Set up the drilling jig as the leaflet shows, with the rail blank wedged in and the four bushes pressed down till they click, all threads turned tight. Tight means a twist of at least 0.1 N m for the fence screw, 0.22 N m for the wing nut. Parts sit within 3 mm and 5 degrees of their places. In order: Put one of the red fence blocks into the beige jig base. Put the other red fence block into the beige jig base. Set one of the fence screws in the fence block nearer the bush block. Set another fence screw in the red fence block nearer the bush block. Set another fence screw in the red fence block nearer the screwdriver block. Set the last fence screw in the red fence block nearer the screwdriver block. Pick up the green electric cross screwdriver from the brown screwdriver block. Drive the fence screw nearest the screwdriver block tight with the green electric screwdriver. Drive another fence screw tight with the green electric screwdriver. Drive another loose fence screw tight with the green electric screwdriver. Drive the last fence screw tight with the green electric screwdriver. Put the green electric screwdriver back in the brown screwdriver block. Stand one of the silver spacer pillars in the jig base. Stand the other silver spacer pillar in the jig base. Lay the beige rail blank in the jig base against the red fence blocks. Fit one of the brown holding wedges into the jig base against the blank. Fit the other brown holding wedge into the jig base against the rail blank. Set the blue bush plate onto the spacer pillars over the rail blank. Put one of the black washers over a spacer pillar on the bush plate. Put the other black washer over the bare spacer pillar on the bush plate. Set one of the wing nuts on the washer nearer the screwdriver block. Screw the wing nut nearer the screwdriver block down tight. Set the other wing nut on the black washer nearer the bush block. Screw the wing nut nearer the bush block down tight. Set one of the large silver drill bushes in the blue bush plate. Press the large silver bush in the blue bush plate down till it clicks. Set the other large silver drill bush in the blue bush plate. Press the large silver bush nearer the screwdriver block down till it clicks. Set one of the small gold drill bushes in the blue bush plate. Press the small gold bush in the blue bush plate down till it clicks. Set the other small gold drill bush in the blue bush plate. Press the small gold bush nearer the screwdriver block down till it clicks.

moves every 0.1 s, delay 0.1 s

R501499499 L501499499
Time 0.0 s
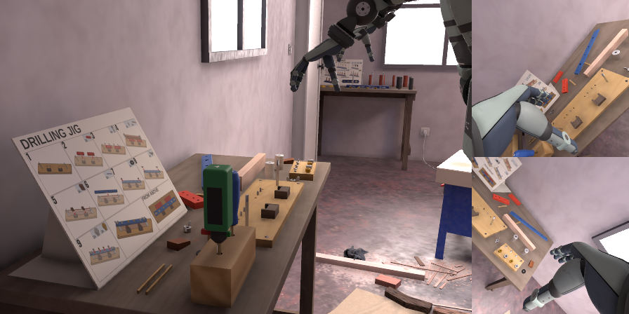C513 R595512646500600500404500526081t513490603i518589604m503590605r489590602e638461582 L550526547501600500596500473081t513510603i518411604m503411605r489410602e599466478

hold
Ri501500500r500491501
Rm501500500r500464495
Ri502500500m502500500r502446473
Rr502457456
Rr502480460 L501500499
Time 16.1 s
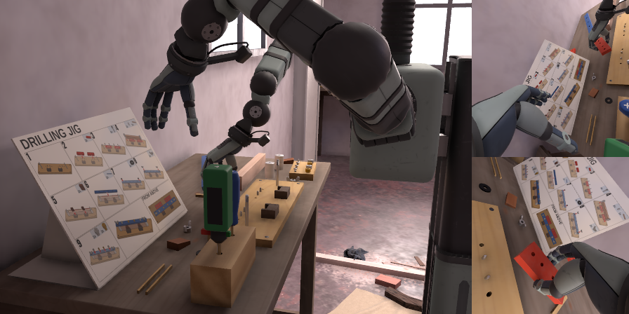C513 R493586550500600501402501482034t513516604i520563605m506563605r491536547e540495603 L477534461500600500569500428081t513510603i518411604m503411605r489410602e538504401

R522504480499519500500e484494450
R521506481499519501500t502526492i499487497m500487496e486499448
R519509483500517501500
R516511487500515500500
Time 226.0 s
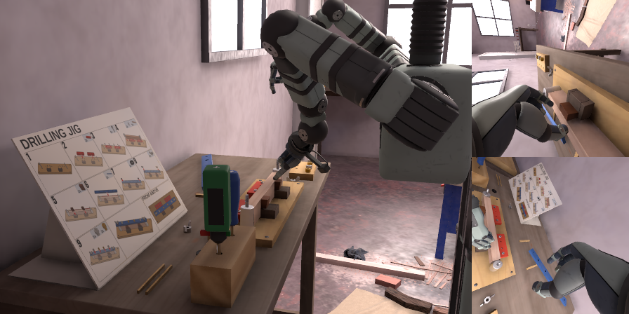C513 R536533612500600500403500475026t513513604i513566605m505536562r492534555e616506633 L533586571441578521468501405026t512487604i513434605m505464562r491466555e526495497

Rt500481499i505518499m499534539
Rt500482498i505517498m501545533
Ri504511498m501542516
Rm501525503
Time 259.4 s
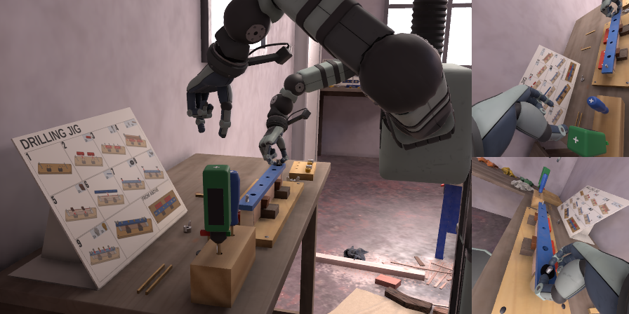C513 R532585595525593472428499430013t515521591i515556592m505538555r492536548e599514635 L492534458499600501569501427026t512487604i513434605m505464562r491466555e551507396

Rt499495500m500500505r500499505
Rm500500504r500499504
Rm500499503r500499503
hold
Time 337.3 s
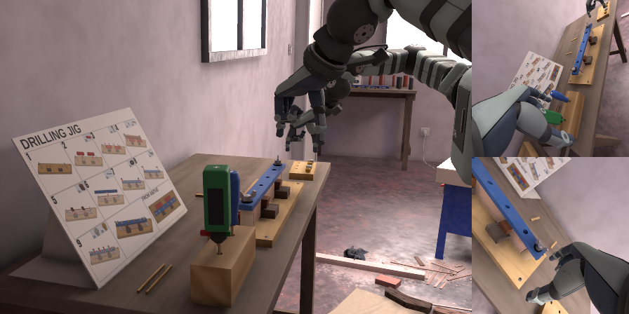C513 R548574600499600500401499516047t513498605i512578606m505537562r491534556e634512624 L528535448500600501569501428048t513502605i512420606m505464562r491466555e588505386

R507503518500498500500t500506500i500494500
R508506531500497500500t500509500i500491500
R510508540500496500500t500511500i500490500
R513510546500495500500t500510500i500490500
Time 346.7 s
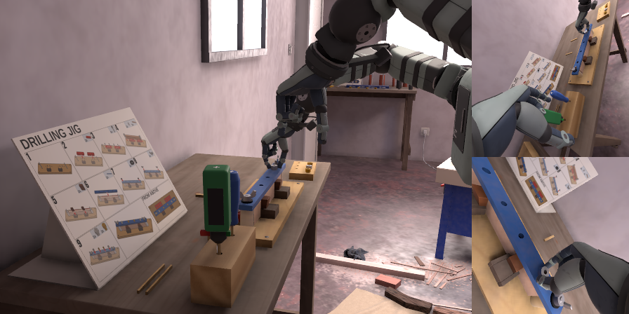C513 R528581582502600502400502502008t513524604i513553606m505538553r491536547e608510613 L529534448499600501569501428048t513502605i512420606m505464562r491466555e589506386

Rt500499500i500500499
Rt500499500i500501500
Rt500498500i500502500
hold
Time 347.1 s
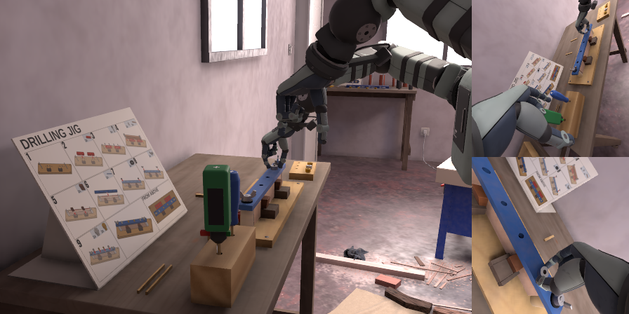C513 R528581582502600502400502502011t513523604i513554605m505538553r491536547e608510613 L529534448499600501569501428048t513502605i512420606m505464562r491466555e589506386

Rt500499500i500502500m500500502r500499502
Rm500499505r500499504
Rm500500505r500498505
Ri500501500m500500503r500499505
R501497500499500501500m500500502r500499505
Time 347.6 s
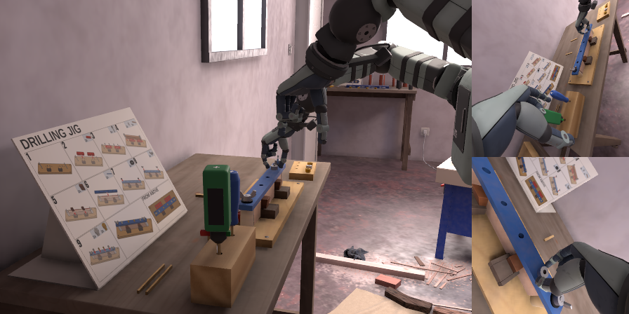C513 R528581582502600502400502502013t513521604i513557605m506537556r492535549e608510613 L529534448499600501569501428048t513502605i512420606m505464562r491466555e589506386

R502494501498500502500m500500502
R502492501498500503500r500500502
R502491501m500500502
R501492501
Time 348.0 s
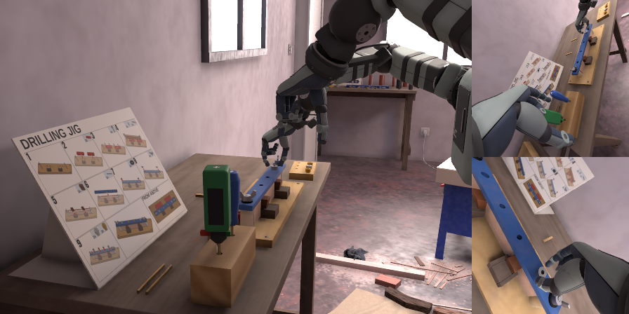C513 R528579582500600500400500502013t513521604i513557605m506537559r492533555e610510614 L529534448499600501569501428048t513502605i512420606m505464562r491466555e589506386

R501496500m500500502
hold
hold
Rm500500501
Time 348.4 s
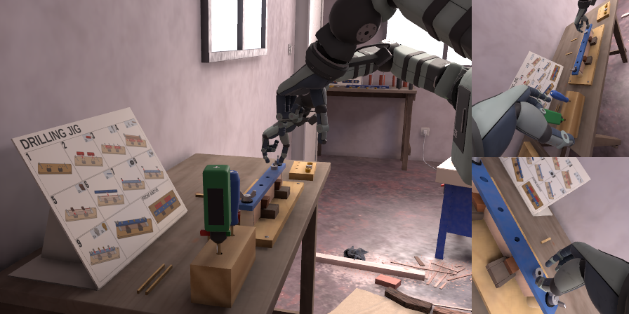C513 R528577582499600500400499502013t513521604i513557605m506537561r492534555e611509614 L529534448499600501569501428048t513502605i512420606m505464562r491466555e589506386

Rt500503500i500496500
R501500500501500499500t500504500i500495500
Rt500504500i500495500
Rt500504500i501494500
Rt500503500i501494500
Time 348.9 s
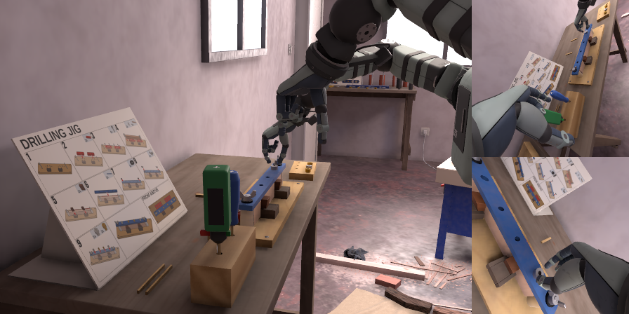C513 R528578582500600501400500501008t513525604i513553606m506537562r492534555e610509613 L529534448499600501569501428048t513502605i512420606m505464562r491466555e589506386

Rt500503500i501494500
Rt499503500i500494500
Rt499504500i500494499
R501501500t500504500
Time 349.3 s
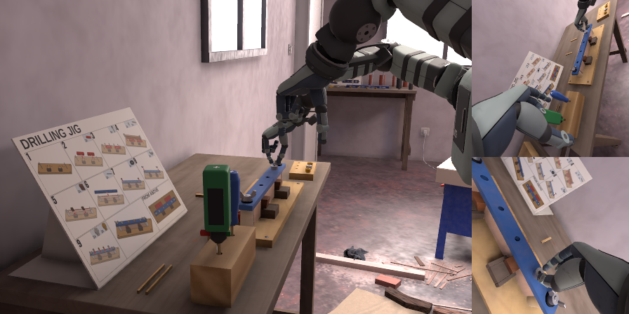C513 R528578582500600501400500502001t513528604i514547606m506537562r492534555e610509613 L529534448499600501569501428048t513502605i512420606m505464562r491466555e589506386

R501503501t500504500
R502505501t500504500
R502506500t500504500
R501506500t500505500i500499500
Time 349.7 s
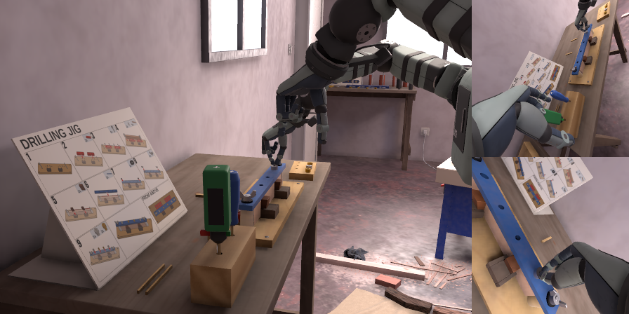C513 R528579582500600501400500502000t512532604i514543605m506537562r492534555e610509613 L529534448499600501569501428048t513502605i512420606m505464562r491466555e589506386

R501507500t501508497i501494498
R501510500m500499499r500500499
R501512501m500499498
R502514501r500501498
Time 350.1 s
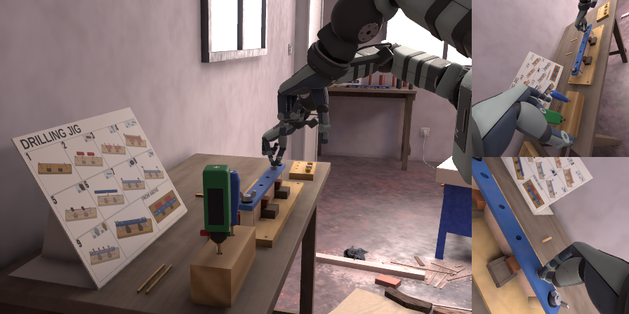C513 R528579582499600501400499502000t511532605i514542605m506537562r492534555e610510613 L529534448499600501569501428048t513502605i512420606m505464562r491466555e588505386

R503516501
R504518501t502511497i501495498m500500499
R504520501
R504522501t502514496i501493497m500501499r500500499
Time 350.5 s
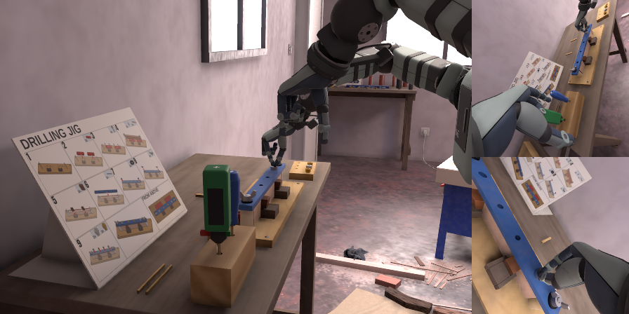C513 R527580582498600501400498502000t511530605i515540604m506536560r492534553e610510614 L529534448499600501569501428048t513502605i512420606m505464562r491466555e588505386

R504525500t502515495m500500499
R499501502500500500500t503516494i502492496m500500499r500500499
R499501502t503518494i502491496m500500499r500500499
Rt503517494i502490495
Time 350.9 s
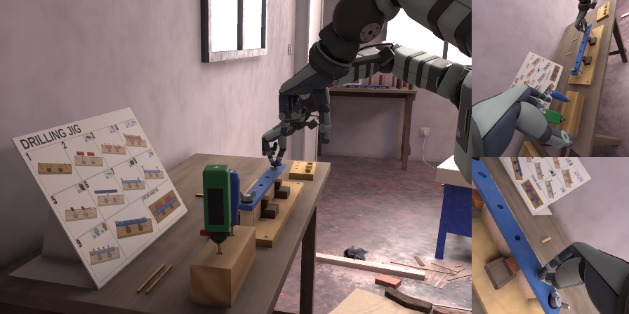C513 R528580582498600501400498502000t512531605i515539604m506536559r492535552e609510613 L530534448499600501569501428048t513502605i512420606m505464562r491466555e588505386

Rt503520492i500491495m500500499
Rt503521492i501490495r500500499
Rt503522491i502490494m500500499
R500500501500500500500t503523491i502489494
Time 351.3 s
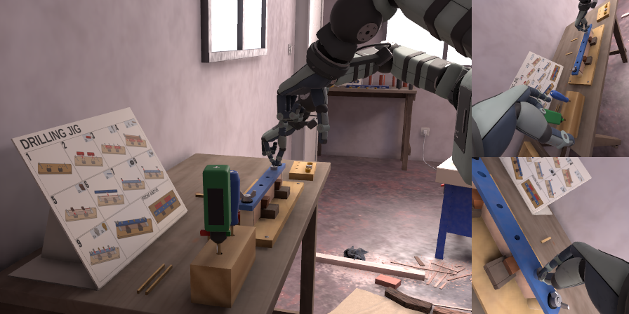C513 R527580583498600501400498502000t512530605i515536603m506537558r492535551e610510614 L529534448499600501569501428048t513502605i512420606m505464562r491466555e588505386

Rt504524490i503488493m500500499
Rt504523489i503488492r500500499
Rt503524489i503487492
Rt504524488m500500499
Rt503517492i502494496m499500500r500500501
Rt502499498i500513502m500500503r500500503
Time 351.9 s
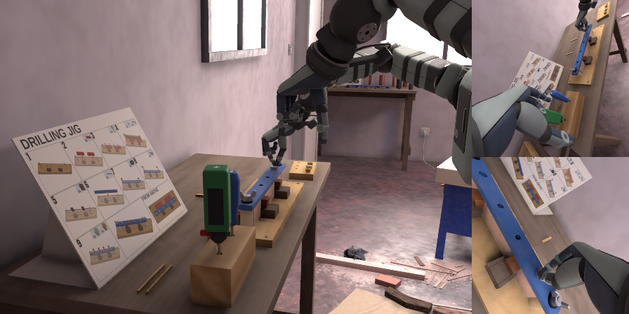C513 R527580582499600501400499502000t511531604i515536602m506537557r492535550e610510614 L529534448499600501569501428048t513502605i512420606m505464562r491466555e588505386

Rt501483500i499528503m500500505r500499505
Rt500481500i498529503m500500505
Rt500483501i499524502m500500502
Rt500492500i499509500m500500501r500500501 L502500500
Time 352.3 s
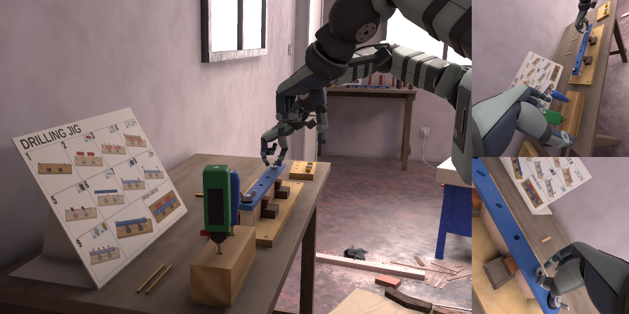C513 R527580583498600501400498502016t512519604i514559605m505536561r492534554e610510614 L529534448499600501569501428048t513502605i512420606m505464562r491466555e588505386

Rt501498500i500501500m500500501
hold
Rt500501500i500498500
R501499500
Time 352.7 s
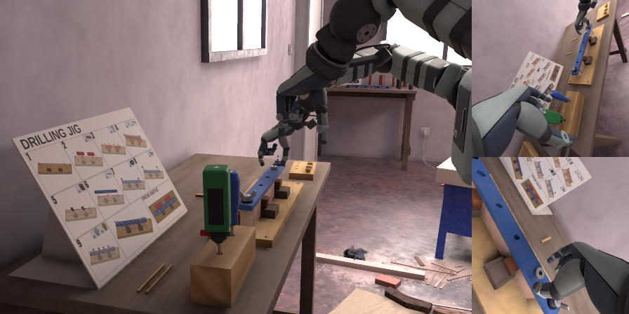C513 R527580583498600501400498502027t512512604i513567605m505536562r492534555e610510614 L529534448499600501569501428048t513502605i512420606m505464562r491466555e589506386

R501490501500499500500t500501500
R502478504500498500500
R508475514500497500500t500501500i499499500
R515479525500495500500
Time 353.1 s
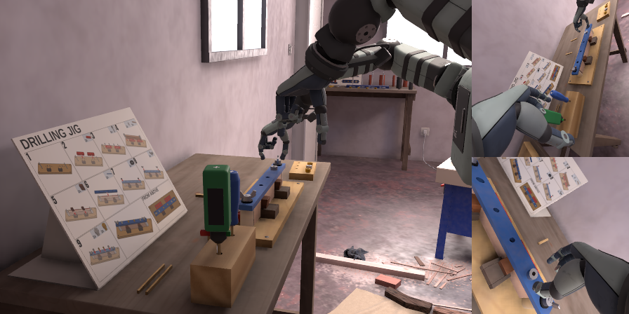C513 R527574584498600501400498500026t512513604i513566605m505536563r492534555e611508614 L529534448499600501569501428048t513502605i512420606m505464562r491466555e589506386

R522489536500494500500
R526499544499493500500i500499500
R528508547499493500500
R528513547500493500500
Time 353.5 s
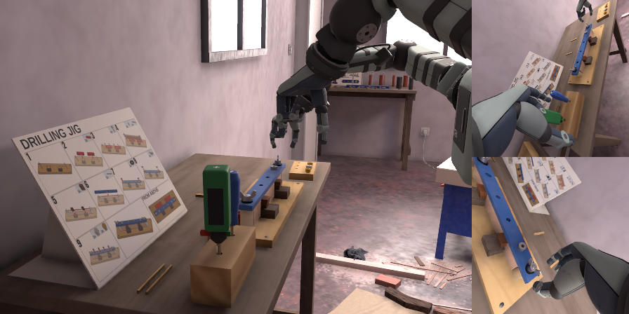C513 R537571600498600500400498491025t512513604i512565605m505536563r492534555e625509620 L529534448499600501569501428048t513502605i512420606m505464562r491466555e589506386

R527516546501493499500e530520511
R527519545500493499500
R527522543500492499500
R526523543500492500500
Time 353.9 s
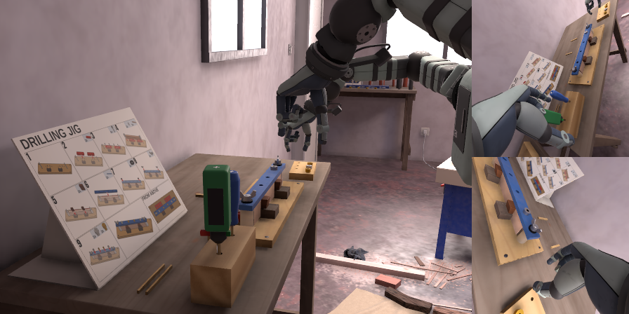C513 R549579620499600500402499480025t512513604i512565605m505536563r492534555e639517625 L529534448499600501569501428048t513502605i512420606m505464562r491466555e588506386

R524523539500493500500
R520522534501494500500
R514519524501496500500
R509516513500498500500
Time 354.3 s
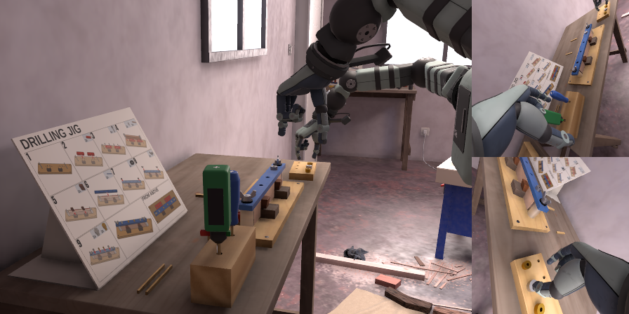C513 R558589636499600500404499470025t512513604i512565605m505536563r492534555e644522626 L529534448499600501569501428048t513502605i512420606m505464562r491466555e588506386

R505509505500499500500
hold
hold
R501499499
hold
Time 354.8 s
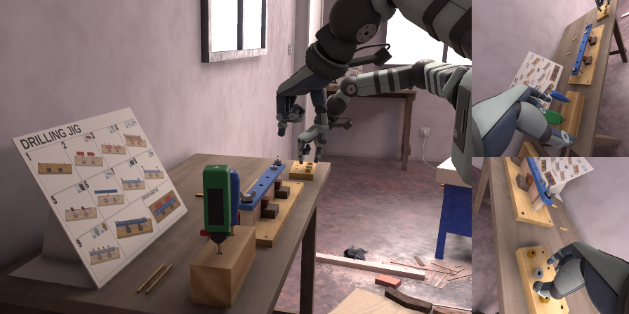C513 R560592638499600500405499469025t512513604i512565605m505536563r492534555e644523626 L529534448499600501569501428048t513502605i512420606m505464562r491466555e588506386

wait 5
R500499498
hold
R501499499
hold
Ri500499500
R502502499500499499500t500504500i500495500
R503506499t500505500
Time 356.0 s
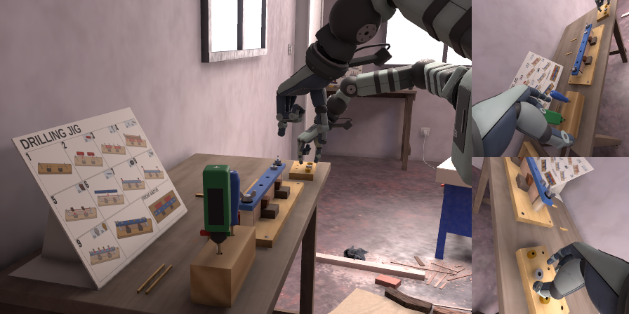C513 R560592638499600500405499469024t512513604i512564605m505536563r492534555e645523626 L529534448499600501569501428048t513502605i512420606m505464562r491466555e588506386

R503508499i500495500
R502508500t500504500i500495500
R501505500t500503500i500495500
Rt500503500i500495500
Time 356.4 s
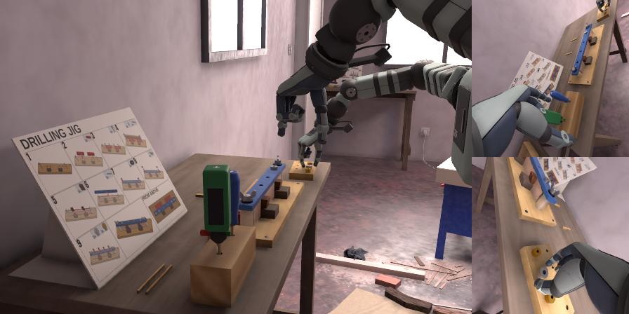C513 R560595638500600500405500468017t512518604i513559605m505536563r492534555e644523626 L529534448499600501569501428048t513502605i512420606m505464562r491466555e588506386

Rt500503500i500494500
Rt500504500i500494500
Ri501494500
Rt500504500i500499499
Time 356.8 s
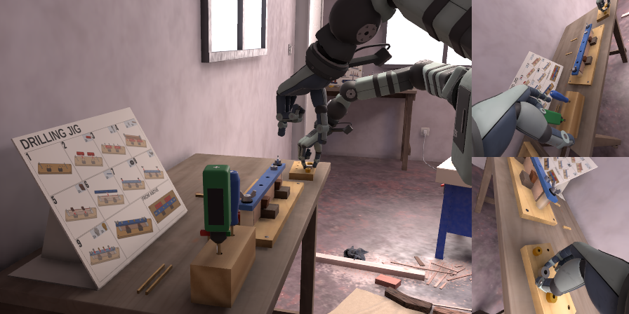C513 R560596638500600500405500468010t513522604i513553606m505536563r492534555e644523626 L529534448499600501569501428048t513502605i512420606m505464562r491466555e588506386

Rt500502500i501495499
Rt500506498i501491497m500500498r500500499
Rt501511497i502486496m500500497r500500497
Rt501512497i502486495
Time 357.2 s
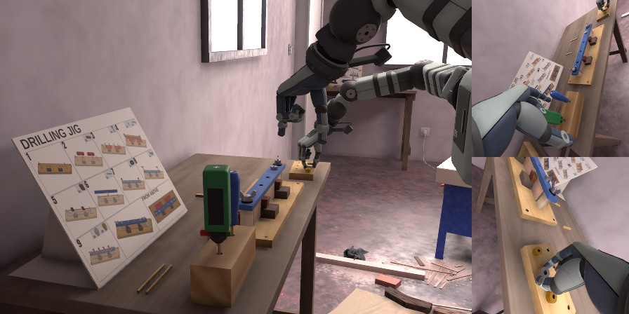C513 R560596638500600500405500468009t513523604i513551606m505536562r492534555e644523626 L529534448499600501569501428048t513502605i512420606m505464562r491466555e588506386

Rt501513496i502486495m500500497
Rr500500498
Rm500500497r500500498
Rt501512497r500500498
